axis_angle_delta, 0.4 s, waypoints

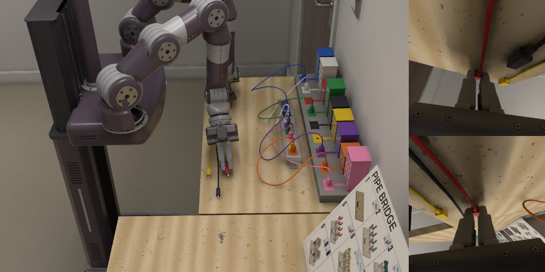R 347 -190 27, 12 -70 -71, 99 8 9, 11. L 348 302 25, 2 72 -70, -100 -5 -8, 11. Base. Camera 364 -1375 1049, -5 79 -61, 100 3 -5

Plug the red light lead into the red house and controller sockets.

right position: 1.5 3.1 3.7; rotation: 0.79 -0.58 -0.19 23.2; gripper: 0.0
left position: 1.1 -1.7 2.8; rotation: -0.66 -0.70 0.28 21.4; gripper: 0.0
